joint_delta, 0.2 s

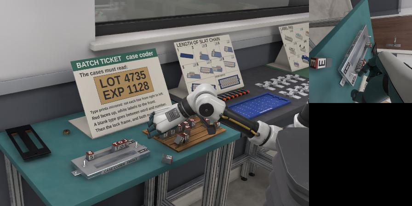R joints 1 13 115 12 -64 -55, 490 -309 80, 45 -49 -75, 70 72 -5, 18, tips 15 23 124, 15 70 125, 7 43 74, -9 41 66, -22 39 59. Torso joints 447. Base. Camera 335 744 637, 14 -91 -38, -98 -17 5

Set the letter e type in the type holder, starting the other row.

R425580536634609397500t500501500i500500500m500500500r500500500l500500500 B500500500
